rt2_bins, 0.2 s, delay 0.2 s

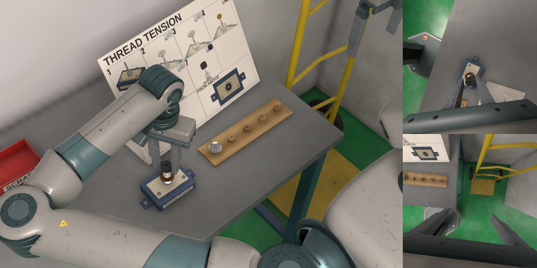R 439 -381 241, 0 0 -100, 0 -100 0, 128. L 502 182 106, 0 0 -100, 82 57 0, 36. Base. Camera -94 526 1097, 49 -37 -79, -59 -81 1

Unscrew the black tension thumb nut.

0 128 128 128 128 128 128 0 128 128 128 128 128 140 255 128 128 128
